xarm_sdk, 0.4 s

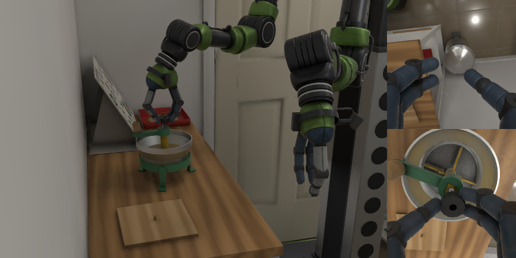R 585 110 189, -2 0 -100, -97 -26 2, 20, tips 0 -19 145, 12 18 146, -12 19 147. L 383 611 209, 0 0 -100, 17 99 0, 30, tips 0 24 146, 12 -23 147, -12 -23 147. Base. Camera 737 1267 569, -19 -92 -34, -98 20 -1
right.set_servo_cartesian([584.6, 110.2, 189.4, 179.1, 0.2, -75.0])
right.set_gripper_position(138)
right.move_thumb(0.0, -19.4, 144.8)
right.move_index(11.5, 17.5, 145.8)
right.move_middle(-11.5, 18.9, 146.5)
left.set_servo_cartesian([382.7, 611.0, 208.7, -179.9, 0.0, 170.3])
left.set_gripper_position(200)
left.move_thumb(0.0, 23.8, 145.7)
left.move_index(11.5, -23.1, 146.5)
left.move_middle(-11.5, -22.7, 146.7)
base.move(0.0, 0.0, 0.0)

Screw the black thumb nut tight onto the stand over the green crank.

right.set_servo_cartesian([587.2, 104.6, 189.7, 178.2, 0.5, -75.0])
right.set_gripper_position(37)
right.move_thumb(0.0, -7.7, 140.9)
right.move_index(11.5, 10.0, 143.5)
right.move_middle(-11.5, 8.0, 142.6)
left.set_servo_cartesian([382.6, 610.8, 208.8, -179.9, 0.0, 170.3])
left.set_gripper_position(201)
left.move_index(11.5, -23.3, 146.5)
left.move_middle(-11.5, -22.7, 146.6)
base.move(0.0, 0.2, 0.0)
